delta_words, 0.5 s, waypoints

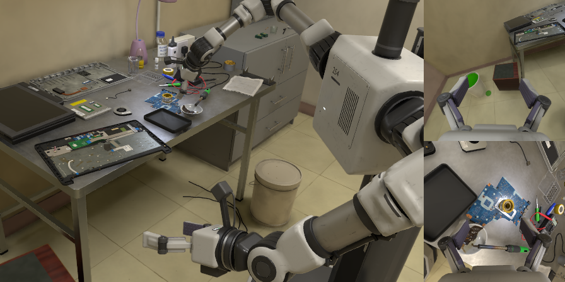R -76 662 1529, -40 87 30, -17 -40 90, 96. L -32 524 559, -79 32 53, 62 35 71, 96. Camera 1511, 5 50 86, 100 -10 0

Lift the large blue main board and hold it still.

R left 25 down 29 away 60 tipnear 13 cw 29 tipleft 19 L right 0 tipaway 0
